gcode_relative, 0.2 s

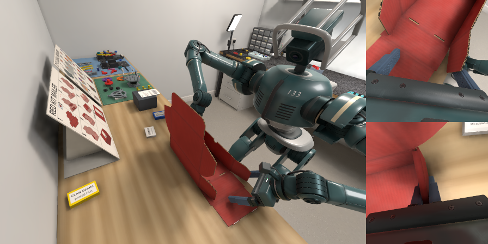R 500 -134 23, 44 -1 -90, -1 -100 0, 9. L 433 167 23, 27 -67 -69, -93 -38 0, 110. Base. Camera 798 346 535, -43 -68 -59, -86 50 5

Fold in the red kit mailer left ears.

T1 G91 G1 X0.0 Y0.0 Z0.0 A0.0 B0.0 C0.0 S0.5
T2 G91 G1 X41.5 Y-3.0 Z-1.9 A-0.1 B0.1 C1.8 S110.0
